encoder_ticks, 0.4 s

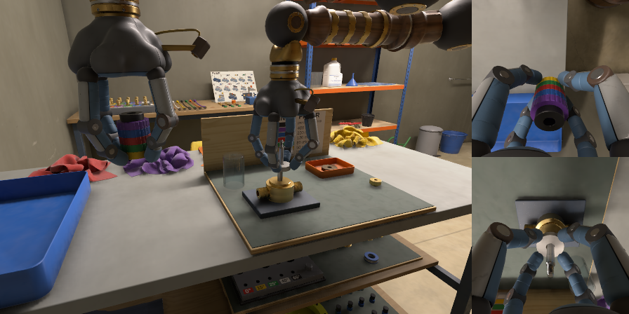R joints 20 74 -91 96 74 -91 45, 645 43 119, 0 0 -100, 86 51 0, 41, tips 0 -30 178, 30 0 179, 0 31 178, -30 0 179. L joints -41 80 87 112 -81 -97 -41, 622 358 210, 0 0 -100, -87 -49 0, 41, tips 0 30 179, 31 0 179, 0 -31 179, -30 0 179. Torso joints 402. Camera 202 439 331, 80 -50 -33, -53 -85 -2
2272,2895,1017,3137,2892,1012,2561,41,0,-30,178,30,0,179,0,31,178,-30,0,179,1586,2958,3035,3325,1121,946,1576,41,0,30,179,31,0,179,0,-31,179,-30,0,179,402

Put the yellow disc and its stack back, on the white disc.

2273,2873,998,3126,2867,1032,2554,26,0,-22,175,18,0,173,0,20,174,-18,0,173,1586,2958,3035,3325,1121,946,1576,26,0,24,176,22,0,175,1,-20,174,-23,0,176,402
